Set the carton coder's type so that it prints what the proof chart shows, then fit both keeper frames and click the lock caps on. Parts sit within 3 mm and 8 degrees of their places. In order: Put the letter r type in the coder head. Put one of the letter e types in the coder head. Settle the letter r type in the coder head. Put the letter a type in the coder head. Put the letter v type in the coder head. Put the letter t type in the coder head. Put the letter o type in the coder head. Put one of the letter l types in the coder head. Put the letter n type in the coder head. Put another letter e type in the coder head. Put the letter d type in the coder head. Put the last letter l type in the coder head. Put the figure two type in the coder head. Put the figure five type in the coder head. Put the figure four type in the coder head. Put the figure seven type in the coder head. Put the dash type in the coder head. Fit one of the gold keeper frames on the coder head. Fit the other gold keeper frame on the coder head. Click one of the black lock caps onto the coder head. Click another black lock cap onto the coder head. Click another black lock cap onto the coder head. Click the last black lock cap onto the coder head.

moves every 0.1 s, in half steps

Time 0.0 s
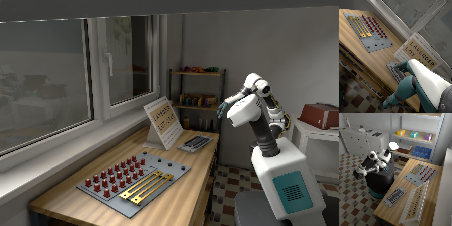C515 R586582533500600500401500517096t515488623i521606624m504606625r487607622l472604602e662592545

R501494496
R501490496e491502509
R503482495e490498514
R505472495500500502500e487490520
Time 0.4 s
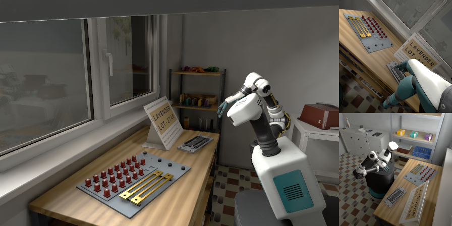C515 R586581533500600500401500517096t515488623i521606624m504606625r487607622l472604602e662591546

R505460495e478482531
R505450495e466476541
R505440495e475458534
R513424492503500504500e522432497
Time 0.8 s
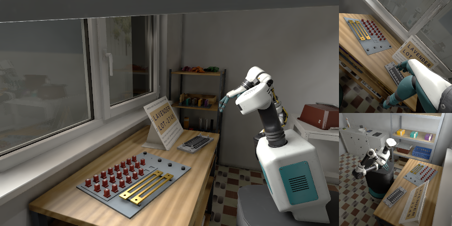C515 R587572533499600500401499516096t515488623i521606624m504606625r487607622l472604602e660586550

R527412490503500508500e553422472
R534412487504500512500e542438482
R535420489502500512500e519456503
R529426492501500510500e515460506
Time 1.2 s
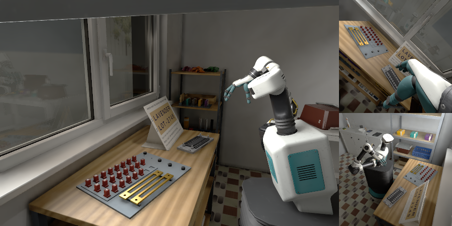C515 R593557531492600502402492517096t515488623i521606624m504606625r487607622l472604602e669572546

R531424491501500510500e524454499
R531426489501500510500e513460506
R531426489501500510500e517458504
R529430492501500508500e511460506
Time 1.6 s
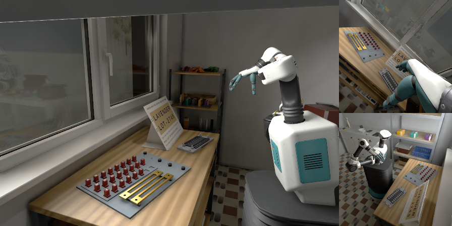C515 R598544531486599503402486516096t515488623i521606624m504606625r487607622l472604602e674564545

R527432492501500508500e507462509
R529432490501500508500e513460506
R525434490501500508500e507462509
R527432490501500508500e514458502
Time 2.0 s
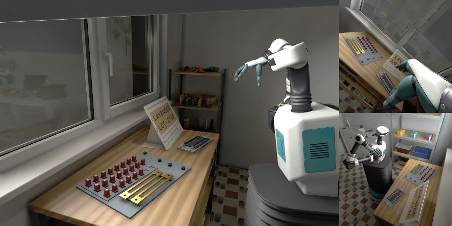C515 R604532530481598504403481516096t515488623i521606624m504606625r487607622l472604602e678556544

R525436490501500506500e500464514
R525432492501500508500e513458504
R523436493e502464512
R523436493501500506500e507462507
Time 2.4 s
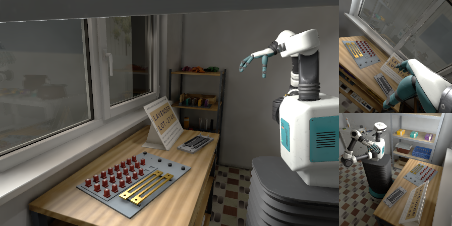C515 R608521529477597504404476516096t515488623i521606624m504606625r487607622l472604602e681547543

R521438491501500506500e507462507
R519438491503500506500e510460503
R519440491503500506500e501462510
R519438491501500506500e501462510
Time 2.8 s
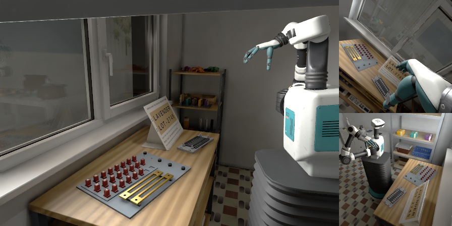C515 R612510528473596505405472516096t515488623i521606624m504606625r487607622l472604602e684540543

R517442493501500506500e490466518
R513450494501500504500e459474538
R507462495e411486568
R501474494e423492554
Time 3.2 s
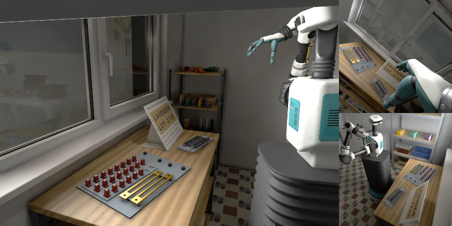C515 R615502528470595505406470516096t515488623i521606624m504606625r487607622l472604602e679534549

Re461498524
Re498502500
Re502504500
Re498504500
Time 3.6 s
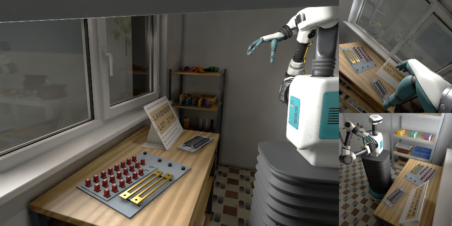C515 R615502528470595506406470516096t515488623i521606624m504606625r487607622l472604602e674534552

Re496502503
Re496502503
Re496502503
hold
B502505500
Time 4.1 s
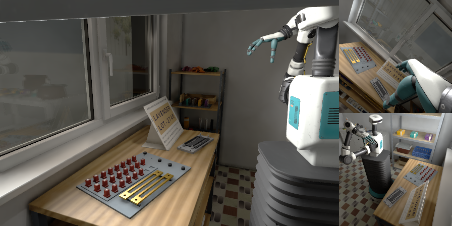C515 R615502528470595505406470516096t515488623i521606624m504606625r487607622l472604602e674534552

B506514499
B510525499
B515536498
B519546498
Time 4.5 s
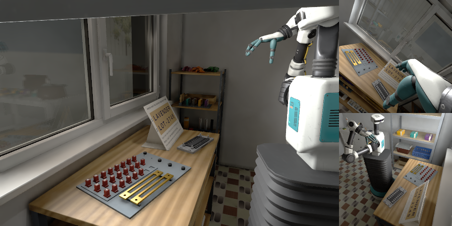C515 R609503518470595505406470516096t515488623i521606624m504606625r487607622l472604602e670534543

B522554498
B524559498
B526562497
B526564497
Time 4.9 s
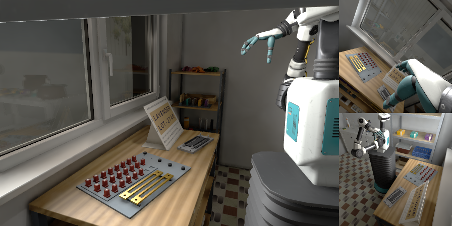C515 R597502498471595506406470517096t515488623i521606624m504606625r487607622l472604602e657534522

R500492498 B526565497
B526563498
B524557498
B521552498
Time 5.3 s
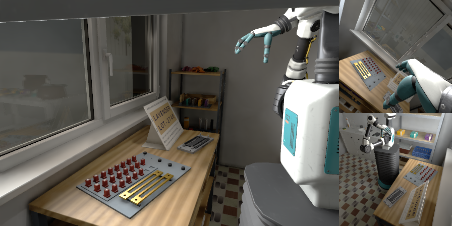C515 R581502472471595506406470517096t515488623i521606624m504606625r487607622l472604602e643534498

B518545498
B514535498
B510524499
B506513499
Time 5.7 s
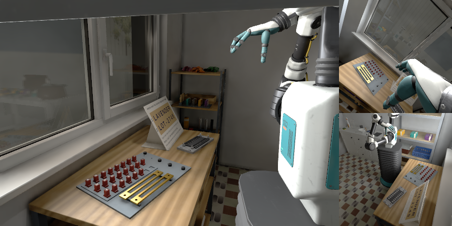C515 R574502460471595506406470518096t515488623i521606624m504606625r487607622l472604602e634534484

hold
hold
hold
hold
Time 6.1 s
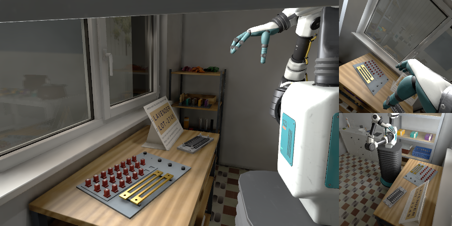C515 R575502461470595506406470518096t515488623i521606624m504606625r487607622l472604602e633534484

hold
hold
hold
hold
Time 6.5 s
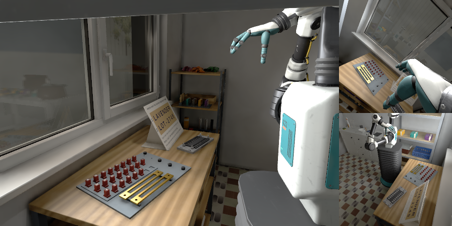C515 R574502460471595506406470518096t515488623i521606624m504606625r487607622l472604602e634534483

hold
Rm500499500
Ri498500500m500485500r500492501l500499501
Ri496500500m500453485r500462496l502480507
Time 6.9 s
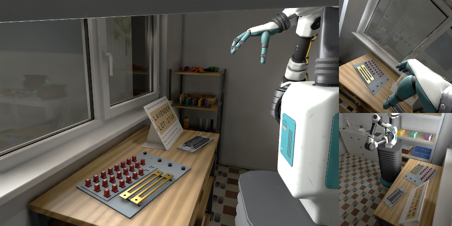C515 R574502460470595506406470518096t515488623i520606624m504598625r487602622l472603603e634534483

Ri495500500m501444465r502437471l505448499
R497494494m502457453r502445450l507437472
Ri498500500m502481463r502472451l505457452
Rr501494471
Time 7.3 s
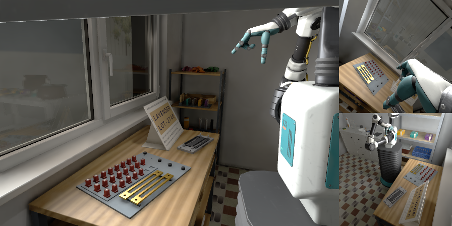C515 R574502460471595506406470518071t515488623i516604624m506544578r489540572l479538571e634534483

Rl500500481
Rr500501497
Rr500501499l501500498
R492490497
R484486498500498500500
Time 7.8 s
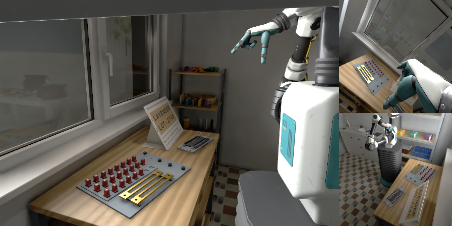C515 R574502460471595506406470518072t515488623i516605624m506543575r490540567l479539560e634534483

R474482502500496502500
R464480503499496504500
R451476507499494504500e442492531
R439474511499492504500
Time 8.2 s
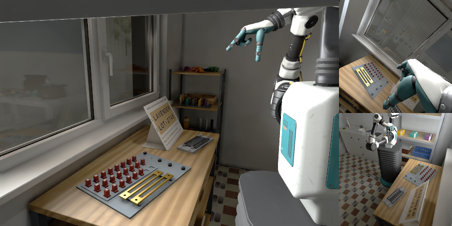C515 R568500462469595505406468516072t515488623i516605624m506543575r490540567l479539560e628532486

R429472512499492504500
R419472514497490507500e433492524
R405474516495490507500e423496525
R395478517493490507500e413502525
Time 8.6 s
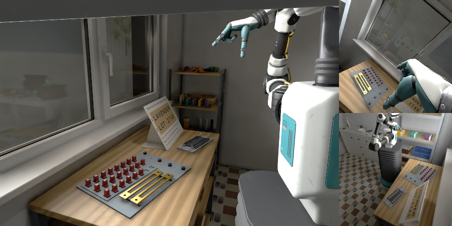C515 R554496465465594500407465510072t515488623i516605624m506543575r490540567l479539560e617531491

R384484519491492507500e410508521
R373492518489492508500e406520518
R365504520487492508500e405528512
R359516520485494508500e404538506
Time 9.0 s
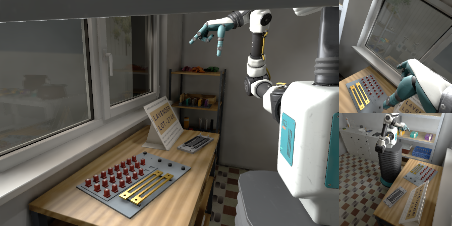C515 R532496470461592491408462507072t515488623i516605624m506543575r490540567l479539560e598533494

R356532525485496506500e405550500
R354546527485500506500
R353562532484506504500
R358576537486510504500
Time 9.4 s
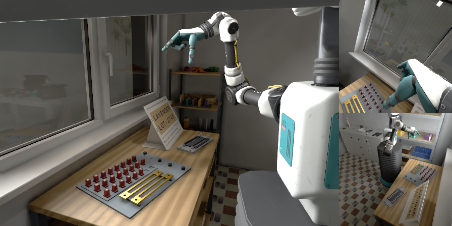C515 R505504475458589481409460511072t515488623i516605624m506543575r490540567l479539560e578544493

R364592540488516500500
R375606544492520497500
R389620542493524493500
R405628542497526490500
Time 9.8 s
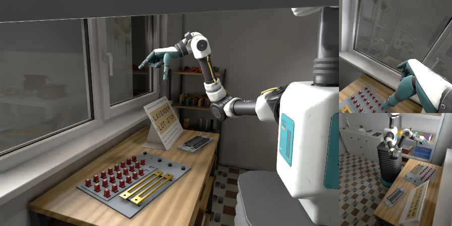C515 R481524483458588479410463523072t515488623i516606624m506543575r490540567l479539560e562561486

R421632538500526486500
R434636532504526483500
R447638522505526481500
R460638514505526479500
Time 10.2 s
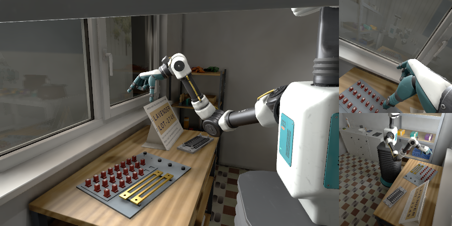C515 R467549490464592485412472538072t515488623i516605624m506543575r490540567l479539560e553576475

R471634506507524477500
R482630501506520475500
R489624492506516475500
R496616486506514475500
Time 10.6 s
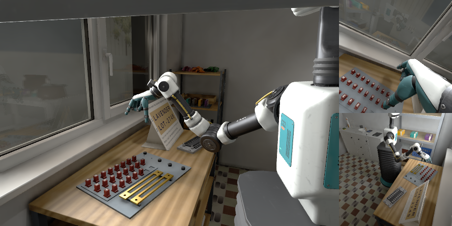C515 R463575491477597492414484549072t515488623i516605624m506543575r490540567l479539560e549588463

R501604482507514477500
R505592481507512479500
R509580480507510481500
R509566480506506483500
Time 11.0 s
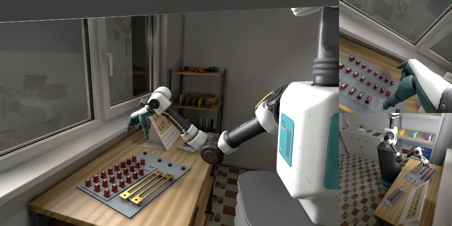C515 R464594488491600497417494555072t515488623i516605624m506543575r490540567l479539560e547596452

R509554480506504485500
R508540483504504487500
R506528487503502492500
R505516493501502496500
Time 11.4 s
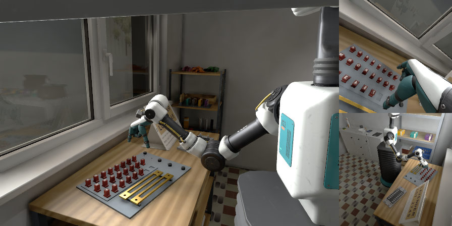C515 R465603486499600500418500557072t515488623i516605624m506543575r490540567l479539560e547599446

R503504495502500498500
hold
hold
R502496498
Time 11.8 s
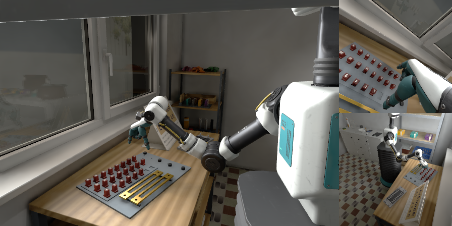C515 R466604485500600500418500557072t515488623i516605624m506543575r490540567l479539560e547600446

hold
hold
hold
R503492495
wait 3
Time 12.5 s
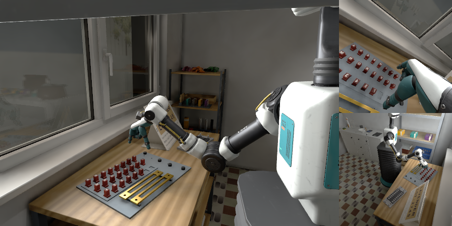C515 R466603485500600500418500557072t515488623i516605624m506543575r490540567l479539560e547600446

R495500495t500503501i500497501
R488506488t500512501i499489501
R477514479
R466522473t500513500i500486500
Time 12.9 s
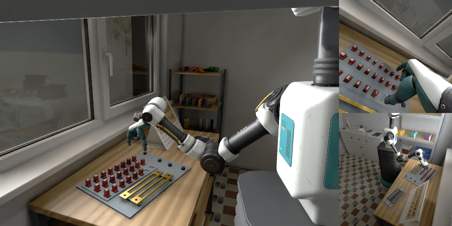C515 R463605483500600500418500557055t515499624i515595625m506543575r490540567l479539560e545600443

R454532464t500511500i500487500
R445538457t500513500i500487500
R438546452t500514500i500487500
R438550452500502502500t500512500i500489500
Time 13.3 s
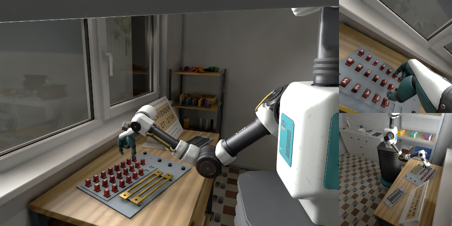C515 R452614476500600500418500557032t515514624i515578625m506543575r490540567l479539560e539599434

R450550459t500509500i500495500
R461544469t500502500i500496500
R479538481t500502500
R491530491i500497500r500500499l500500499
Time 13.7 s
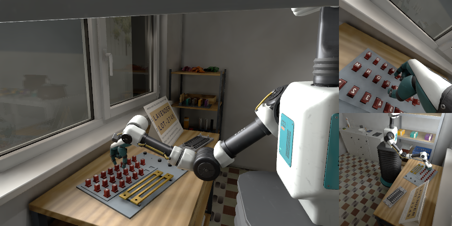C515 R445622471500600500419500558024t515519624i515573625m506543575r490540567l479539560e536598428

R499522496500500500500t500510498i501489498m500500498r500500498l500500498
R502516498t500503500i500497500m500500499r500500499l500500499
R502510498t501510498i501491498m500500497r500500498l500501498
R502506498t500496501i499506501m500500501r500500501l500500501
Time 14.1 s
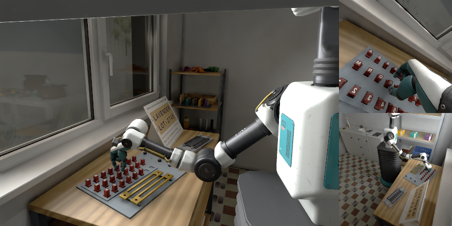C515 R445626471500600500419500558013t516527623i516566624m506543572r490540565l478539558e537599428

hold
hold
R502496498
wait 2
R502514498t500506500i500495500
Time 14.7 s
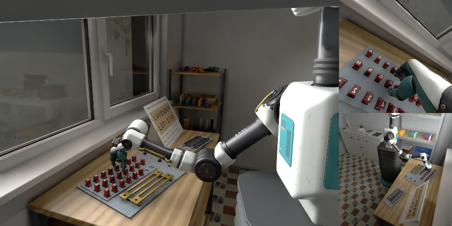C515 R445626471500600500419500558022t515521624i515573625m506543574r490540566l478539560e537599428

R500532498
R502538498t500506500
R500524498t500505500i500495500
R502510498t500504500i500495500
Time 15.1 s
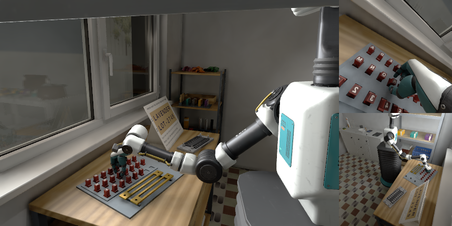C515 R445632471500600500419500558013t515528624i515568625m506543574r490540566l478539560e538600427

R502502498t500504500i500495500
Rt499504500i500495500
Rt500504500i501495500
Rt500505500i501495500
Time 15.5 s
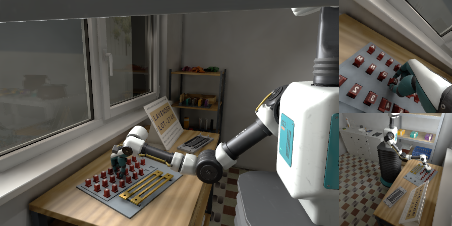C515 R445633470500600500419500558005t515532625i515562626m506543574r490540566l478539560e538600427

Rt500501500i500498500
Rt500504499i500496499m500500499r500500499l501500499
Rm500500497r500500497l501501498
Rt501506498i501494498l501500497
R502490498i501495499m500500497r500500497
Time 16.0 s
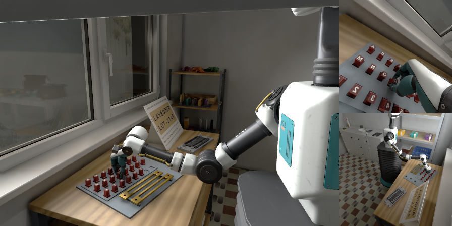C515 R445633471500600500419500558004t515533625i516560626m506543572r490540563l479539557e538600427

R502478498m500500498l500500498
R502456502
R505432505
R515424530
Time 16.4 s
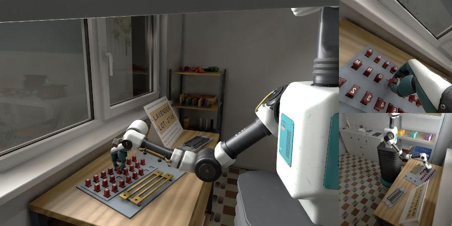C515 R445625471500600500419500558003t515534624i516561626m506544570r490540562l479539556e537599428

R530436564
R547462600
R554478618
R556490619
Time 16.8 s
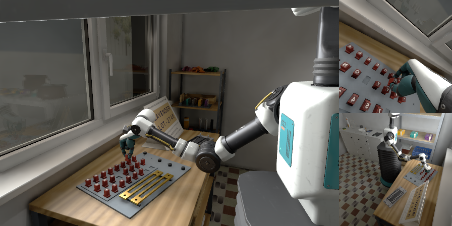C515 R453618490500600500418500558003t515534624i516561626m506544570r490540562l479539556e540597440

R556492619
R559494617500502500500
R563492614
R569492613
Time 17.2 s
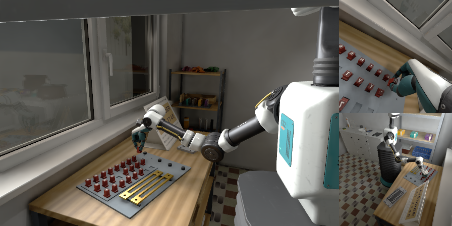C515 R464618512500600499419500559003t515534624i516561626m506544570r490540562l479539556e549594456

R575492610
R580494606
R587492598
R592492592502502502500
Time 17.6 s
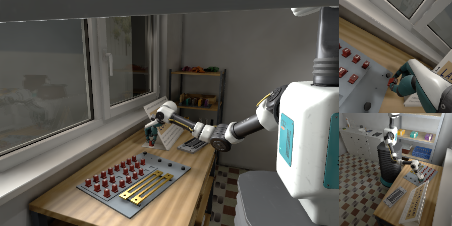C515 R479618531500600499419500559003t515534624i516561626m506544570r490540562l479539556e561589470

R598490587
R603492582
R610492577
R614494572
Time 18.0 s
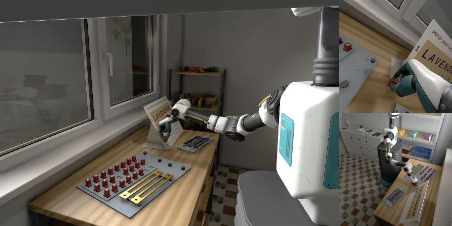C515 R499617547500600500419500559003t515534624i516561626m506544570r490540562l479539556e579581482

R615492568
R615492566
R614492564
R603494558500502500500
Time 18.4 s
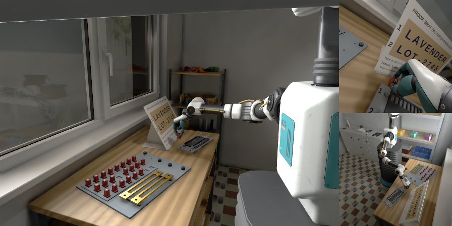C515 R520617560500600500419500559003t515534624i516561626m506544570r490540562l479539556e598564490

R584500546
R555508528
R530516514
R512518500
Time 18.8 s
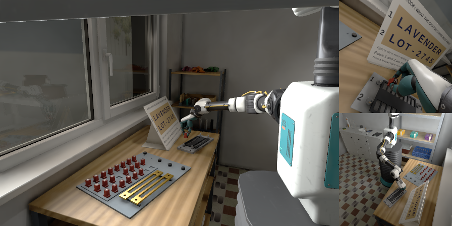C515 R529619566500600500420500560003t515534624i516561626m506544570r490540562l479539556e602554493

R505516493
R503508493
hold
hold
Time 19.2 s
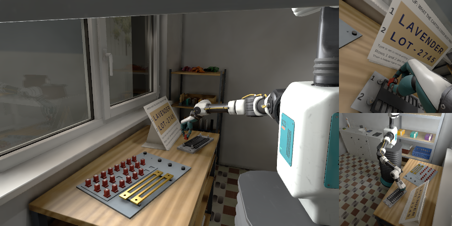C515 R529621566500600500420500560003t515534624i516561626m506544570r490540562l479539556e602558492

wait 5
Rt500504499i500494498m500500499r500501499
hold
R505494491
hold
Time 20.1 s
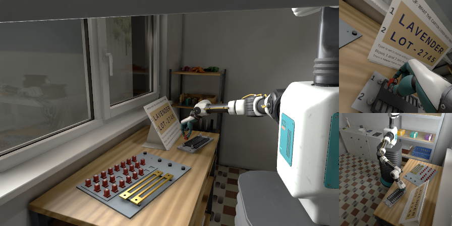C515 R529622565500600500420500560004t515533624i516560626m506544569r490541561l479539556e602557492

hold
hold
hold
R506498497
R508502499498500498500
